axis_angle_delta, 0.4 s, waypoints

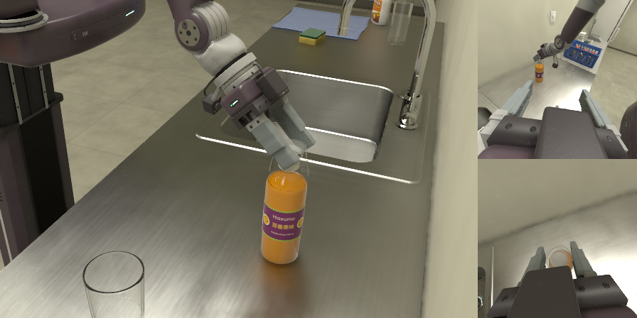R 627 -278 202, 72 -11 -68, -16 -99 -1, 50. L 337 9 349, 45 -85 -29, -89 -46 -1, 94. Camera 761 -934 578, -27 81 -51, 94 34 4

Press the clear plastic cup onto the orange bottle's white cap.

right position: -0.2 0.1 -0.3; gripper: 4.3
left position: 0.0 0.1 0.0; rotation: -0.35 -0.93 -0.05 0.1
